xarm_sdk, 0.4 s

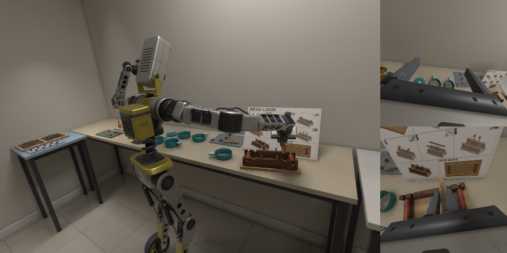R 477 -526 157, 62 35 -70, 50 -87 0, 17. L 298 384 525, 90 -4 -43, 4 -98 18, 110. Base. Camera -473 -974 592, 59 75 -31, 76 -64 -11
right.set_servo_cartesian([477.2, -525.8, 157.3, -179.9, -45.3, 29.7])
right.set_gripper_position(129)
left.set_servo_cartesian([297.5, 384.0, 525.5, 157.0, -62.4, 22.8])
left.set_gripper_position(850)
base.move(0.0, 0.0, 0.0)

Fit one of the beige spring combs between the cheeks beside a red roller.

right.set_servo_cartesian([477.8, -524.6, 101.5, -180.2, -45.3, 29.8])
right.set_gripper_position(0)
left.set_servo_cartesian([297.5, 384.1, 525.5, 157.0, -62.5, 22.9])
base.move(-0.1, 0.1, 0.0)
